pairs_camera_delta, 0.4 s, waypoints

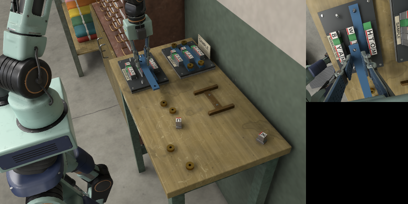R -43 -164 1184, 8 73 68, 94 -28 19, 24. Base. Camera 1622, -9 -73 -68

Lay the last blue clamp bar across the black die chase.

position x=-46 y=-41 z=+59 rotation rx=+0.0 ry=+0.4 rz=+0.3 grip=-8 | base forward=+0 left=+0 turn_left=+0.0
